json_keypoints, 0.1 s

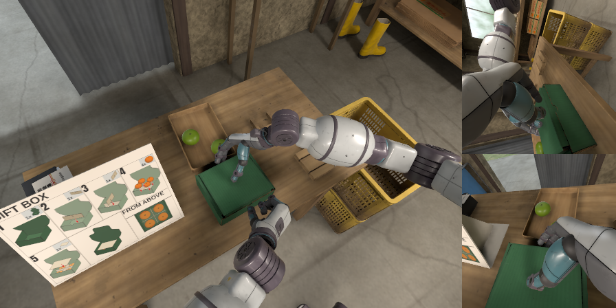R 710 -61 85, -17 67 -72, 91 -17 -37, 83, tips 22 8 153, 30 111 155, 6 110 154. L 535 -24 138, 68 -13 -72, 18 98 0, 4, tips 21 -40 153, 24 -75 155, 9 -55 93. Base. Camera 424 229 910, 34 -35 -87, -66 -75 5
{"right": {"points": [730.2, -141.5, 171.8, 663.5, -52.1, 104.0, 757.2, -69.9, 66.1], "thumb": [21.6, 7.7, 153.5], "index": [29.5, 111.0, 154.6], "middle": [5.8, 110.4, 154.1]}, "left": {"points": [453.6, -8.3, 225.4, 537.1, -11.8, 138.5, 532.7, -35.5, 138.5], "thumb": [20.8, -40.5, 153.3], "index": [23.7, -75.3, 154.9], "middle": [8.8, -54.7, 93.1]}, "base": [0.0, 0.0, 0.000]}

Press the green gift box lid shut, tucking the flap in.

{"right": {"points": [717.0, -138.6, 168.7, 657.7, -50.6, 92.2, 756.4, -69.3, 64.9], "thumb": [19.6, 5.7, 152.5], "index": [29.5, 110.4, 153.9], "middle": [5.8, 110.2, 154.1]}, "left": {"points": [447.9, -7.5, 241.5, 531.3, -10.7, 154.4, 526.9, -34.7, 154.5], "thumb": [21.5, -40.4, 153.4], "index": [23.7, -75.9, 154.3], "middle": [8.8, -54.7, 93.3]}, "base": [0.0, -0.1, 0.000]}
